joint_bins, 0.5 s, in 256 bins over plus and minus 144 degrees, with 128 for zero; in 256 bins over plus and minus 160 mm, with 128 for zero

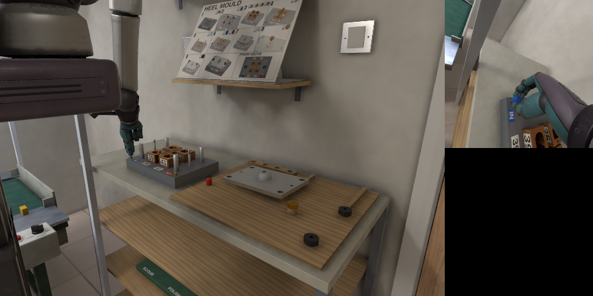R joints -46 69 11 102 -7 -28 -19, 317 435 72, 7 2 -100, 31 95 4, 9, tips 14 35 123, 23 60 124, 6 60 125, -10 43 56, -22 42 51. Torso joints 875. Base. Camera -9 -557 380, 58 76 -29, 80 -60 -1

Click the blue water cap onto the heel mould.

128 129 128 127 128 127 128 0 128 128 128 128 128 128 128 128 128 128 128 128 128 128 128 128 128 128 128
